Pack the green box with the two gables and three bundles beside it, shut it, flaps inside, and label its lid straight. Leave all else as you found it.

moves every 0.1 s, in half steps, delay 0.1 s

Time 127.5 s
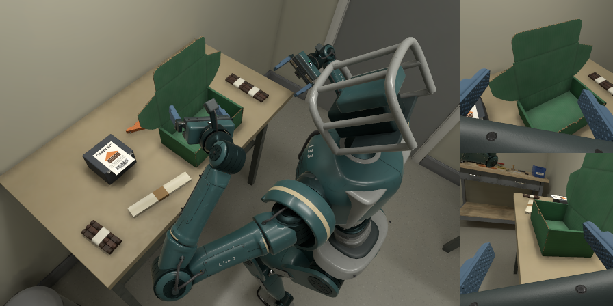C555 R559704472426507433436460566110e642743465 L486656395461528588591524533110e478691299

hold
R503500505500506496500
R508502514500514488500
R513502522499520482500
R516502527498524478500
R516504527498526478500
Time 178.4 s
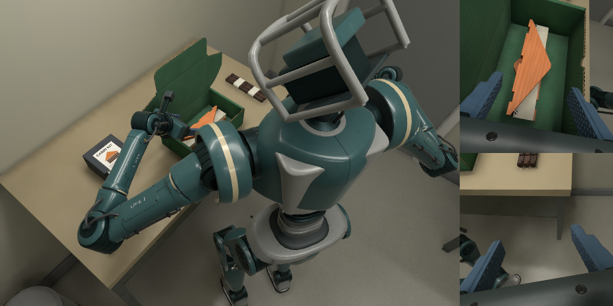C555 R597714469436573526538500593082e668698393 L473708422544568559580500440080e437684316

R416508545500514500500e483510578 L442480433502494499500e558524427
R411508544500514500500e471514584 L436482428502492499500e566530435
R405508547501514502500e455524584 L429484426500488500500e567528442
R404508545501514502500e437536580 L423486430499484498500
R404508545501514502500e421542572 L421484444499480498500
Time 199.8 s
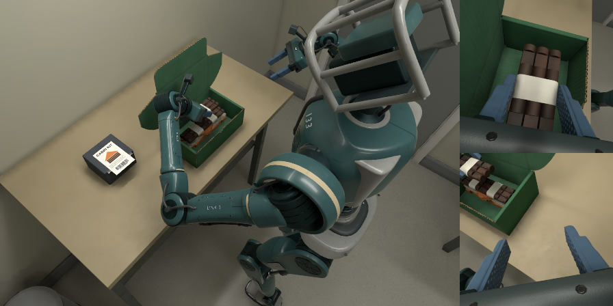C555 R545697478426567495494500600068e647701467 L488709443543571556579499439050e479695341

hold
hold
L499518498
L500534497
L502546496
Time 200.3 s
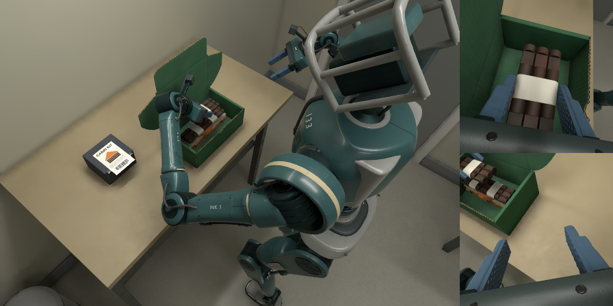C555 R545697478426567495494500600068e647701467 L488711443543571556579500439050e480695342

L500548497500502500500e516522495
L499542498
L500530500500500500518
L500516500
L502506499
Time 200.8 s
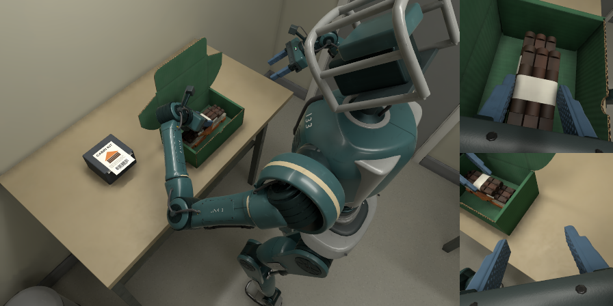C555 R545697478426567495494500600068e647701467 L488721442543571556579500439056e483700341

hold
hold
hold
R482488503501490504468 L496478495
R466474505499480508500 L490458487500500500468
R453466508498472511500 L479444468
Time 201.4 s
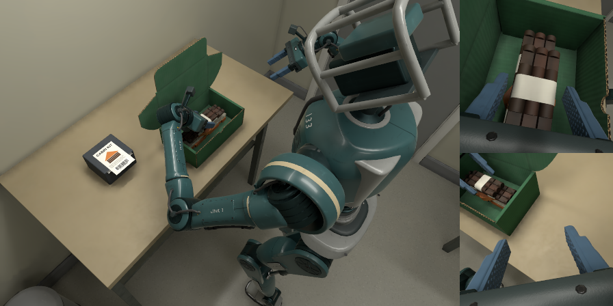C555 R544696478425566494491500600065e646700468 L488720442543571556579500439068e483699340

R446462508497470512500e446490541 L470442447
R440460507496470515500e433494538 L464446429499498498500
R438458507495470516500e425496534 L459452418497498500500
R435456507492470516500e417498530 L455456416
R430454507490470517500 L448456421
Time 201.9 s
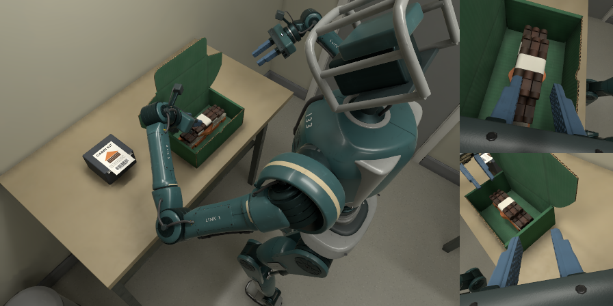C555 R527685480423555468462500592036e626697480 L479705425542571556580500440036e477692325

R426454505490470517500 L442456426
R428454504492470516500 L434454432
R428456504491470514500 L427456437
R430456503489472516500 L421456445
R430460500488472514500 L414462459
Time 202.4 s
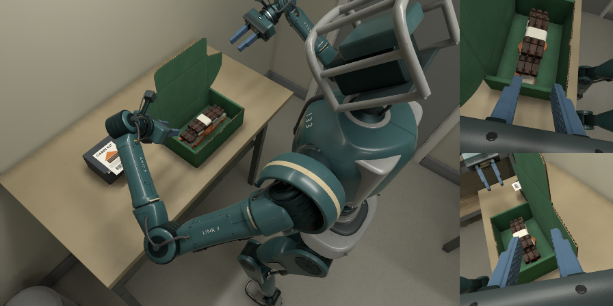C555 R510673481428542444439501579036e604694484 L464694407542571556580500440036e474685316

R433462498488472511500 L411466475502500499500
R445470497490476510500 L421476512
R458478497492482509500 L434482545502500499500
R477488500496490505500 L458488557500502500500
L479490548497502502500
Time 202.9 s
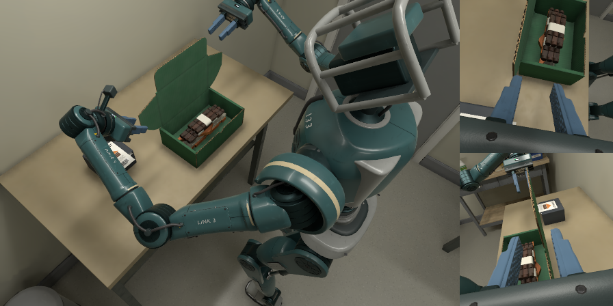C555 R494664480440528425422500562036e581684484 L442685405544570557579500439036e469676325

R500500500 L493494528497500502500
L498498511
hold
hold
R492506486 L510512510
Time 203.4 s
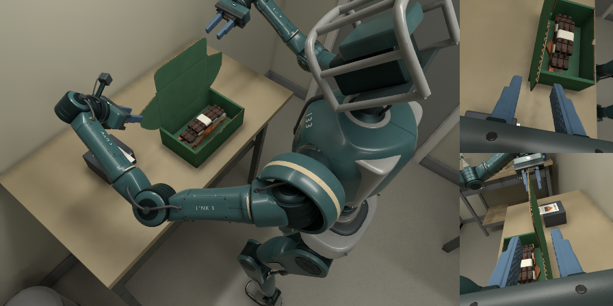C555 R493664480441528424421500561036e580683484 L440684412544571556579500439036e467672333

R481510472500500500484 L519526518501498502484
R473516460 L525536526
R469516458 L526538528
R471514462 L523536528
R476510471 L518530524
